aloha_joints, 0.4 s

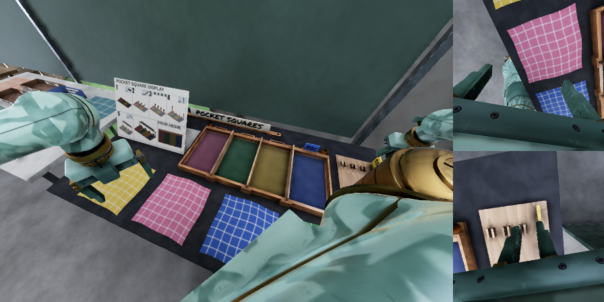R joints 97 121 -115 67 117 -58 10, 86 -809 911, 19 -23 -95, -78 -63 0, 24. L joints 99 22 -92 102 127 -108 114, 440 52 1032, 0 0 -100, 0 -100 0, 110. Torso joints 352. Base. Head -35 48. Camera 125 -46 1386, 55 -38 -74, -58 -82 0
[1.729, 0.381, -1.602, 1.773, 2.214, -1.880, 1.993, 1.00, 1.687, 2.111, -2.014, 1.171, 2.048, -1.011, 0.167, 0.22, 0.352, 0.000, 0.000, 0.000, -0.613, 0.839]

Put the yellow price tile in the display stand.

[1.729, 0.380, -1.602, 1.771, 2.214, -1.881, 1.992, 1.00, 1.719, 2.102, -2.059, 1.102, 2.046, -0.960, 0.175, 0.22, 0.352, 0.000, 0.000, 0.000, -0.613, 0.839]
